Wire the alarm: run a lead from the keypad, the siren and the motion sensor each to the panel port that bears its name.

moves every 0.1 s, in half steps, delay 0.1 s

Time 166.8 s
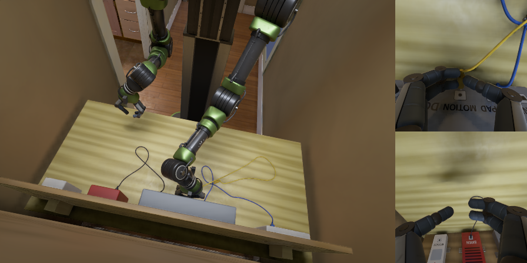C560 R442703385496597477598500482024t500479630i512520630m488520631e473675477 L512726296497599487598500479004t500511628i512490630m488490630e545660379

L496496471
L496496475
L495494477
L497494477
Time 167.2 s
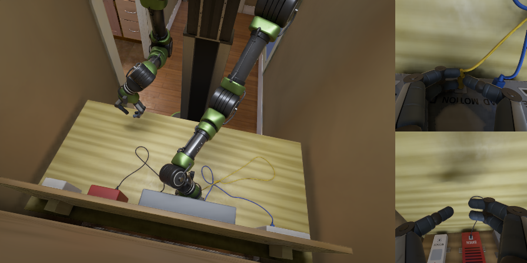C560 R442703385496597476598500482024t500479630i512520630m488520631e473675477 L511726292498599487598500480004t500511627i512490630m488490630e542656374

L498494475
L497496477
hold
hold
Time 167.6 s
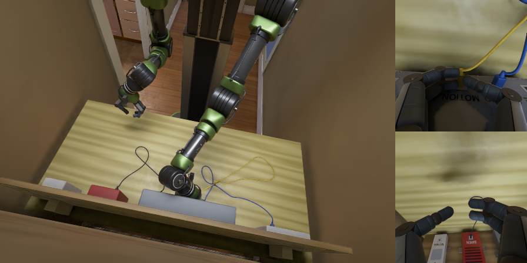C560 R442703386496597476598500482024t500479630i512520630m488520631e473675477 L511726291498599488598500480004t500511627i512490630m488490630e541653371

hold
hold
L501496494t500494497m500507496
L502496500t500497499i500502498m500503498
L502496502t500505501i500496500m500496499
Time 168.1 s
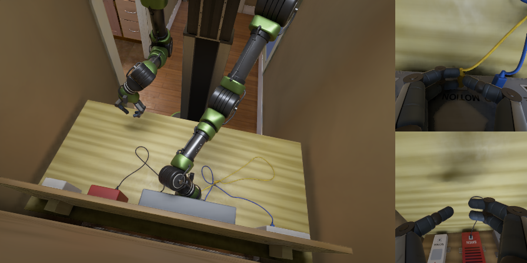C560 R442703386496597476598500482024t500479630i512520630m488520631e473675477 L511726290498599487598500479004t500511627i512490630m488490630e541653371

Lt500510502i500491500m500491500
Lt500510502i500491500m500491500
Lt500507502i500492501m500491501
Lt500503501i500497501m500491502
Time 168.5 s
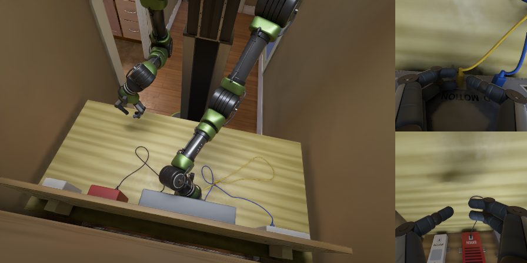C560 R442703385496597477598500482024t500479630i512520630m488520631e473675476 L511726290497599487598500480017t500518629i512483630m488485629e542654372

hold
Lm500494501
hold
Lm500498501
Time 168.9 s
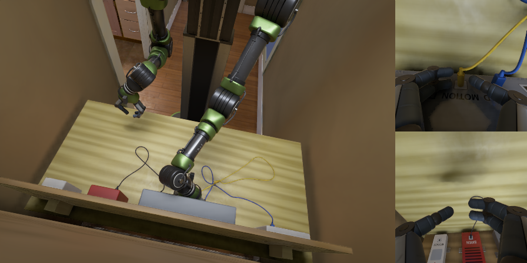C560 R442703385496597476598500482024t500479630i512520630m488520631e473675477 L511726290497599487598500480025t500521629i512480631m488478631e542654372

hold
L502498502m500500501
L501492504
L503486507m500501500
L504470511
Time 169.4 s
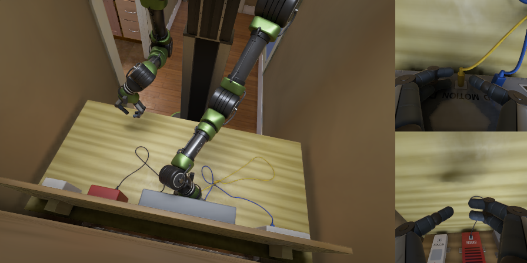C560 R442703385496597477598500482024t500479630i512520630m488520631e473675477 L511725291497599487598500480026t500521629i512480631m488477631e542654373

L507456521m500502500
L517442549500506500500m500502499
L533438578500516500500
L556456587500536500500
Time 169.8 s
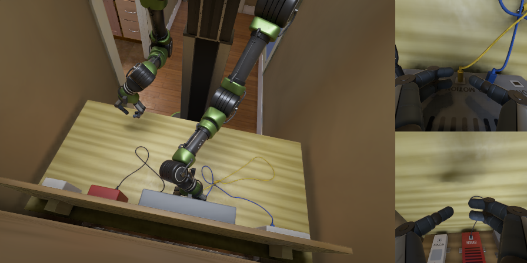C560 R442703385496597477598500482024t500479630i512520630m488520631e473675477 L512718295497599487598500478025t500521629i512480631m488479631e544658376

L579484583500554500500m500501500
L593508569500568500500
L599524557500576500500
L598528549500578500500
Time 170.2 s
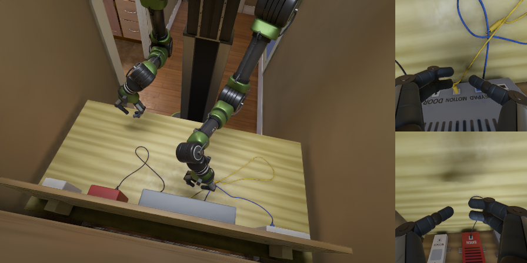C560 R442703386496597476598500482024t500479630i512520630m488520631e473675477 L523716307493599488587501452024t500521629i512480631m488480631e555671392

L596532547500578500500
L594534547498578500500
L590538546498576500500
L575544538498562500500
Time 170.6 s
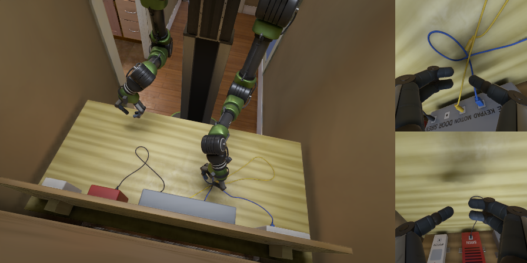C560 R442703385496597477598500482024t500479630i512520630m488520631e473675477 L538721314488599493559501419024t500521629i512480631m488480631e568678408

L555548526498546500500
L532542517498528500500
L517534509
L507520505
